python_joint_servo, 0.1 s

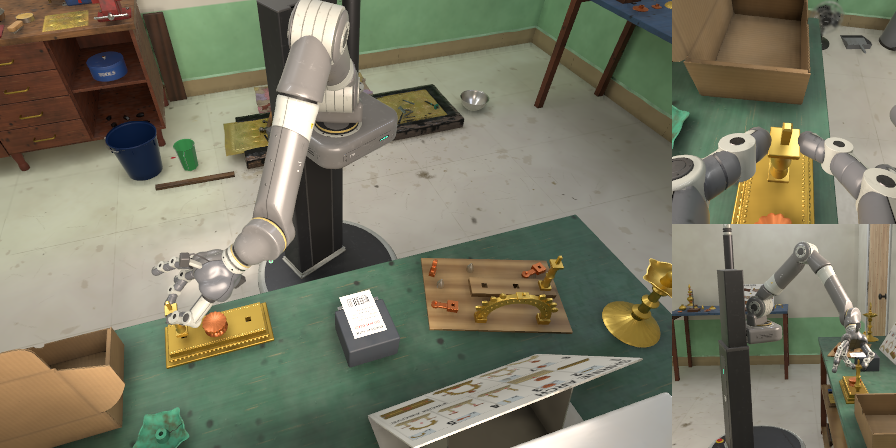R joints 44 39 -13 106 105 -44 54, 279 -640 149, -32 -75 -58, -93 37 4, 20, tips 0 -22 175, 30 95 176, 0 21 177, -30 95 176. Torso joints 727. Base. Camera 911 -705 960, -53 44 -72, 64 77 -1
arm.servo_j([0.775, 0.688, -0.221, 1.857, 1.831, -0.761, 0.941])
arm.gripper.move(0.020)
arm.move_thumb(0.000, -0.022, 0.175)
arm.move_index(0.030, 0.095, 0.176)
arm.move_middle(0.000, 0.021, 0.177)
arm.move_ring(-0.030, 0.095, 0.176)
torso.move(0.727)
base.move(0.000, 0.000, 0.000)

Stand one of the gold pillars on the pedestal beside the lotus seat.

arm.servo_j([0.772, 0.697, -0.223, 1.852, 1.833, -0.764, 0.948])
arm.gripper.move(0.005)
arm.move_thumb(0.000, -0.009, 0.170)
arm.move_middle(0.000, -0.001, 0.169)
